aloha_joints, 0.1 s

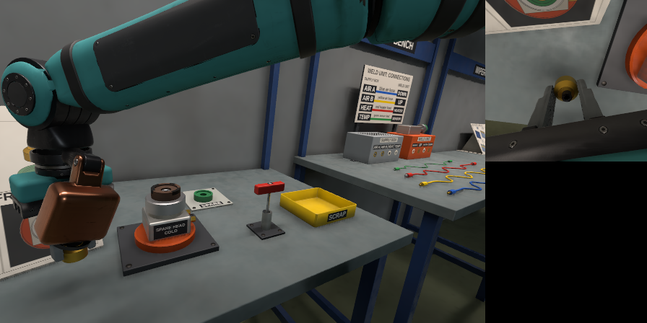R joints -62 6 103 0 72 -158, 364 561 72, 0 -1 -100, 64 -77 1, 33. Camera -12 402 306, 94 -25 -24, -24 -97 7
[-1.077, 0.096, 1.795, -0.004, 1.255, -2.753, 0.30]

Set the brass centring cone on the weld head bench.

[-1.093, 0.120, 1.843, -0.004, 1.184, -2.749, 0.22]
